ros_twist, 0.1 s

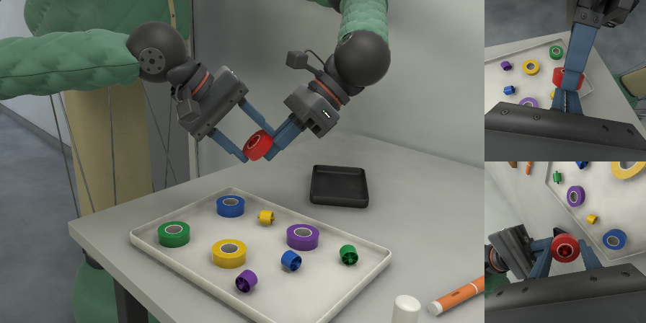R 758 -283 149, 45 55 -70, -46 -54 -71, 51. L 773 -265 133, -45 -55 -71, -77 64 -1, 5. Camera 1197 -813 392, -61 70 -37, 75 66 0

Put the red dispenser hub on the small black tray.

right_twist: {linear: {x: -0.004, y: 0.003, z: -0.007}, angular: {x: 0.00, y: 0.00, z: 0.00}}
right_gripper: {position: 0.072}
left_twist: {linear: {x: 0.000, y: 0.000, z: 0.000}, angular: {x: 0.00, y: 0.00, z: 0.00}}
left_gripper: {position: 0.000}
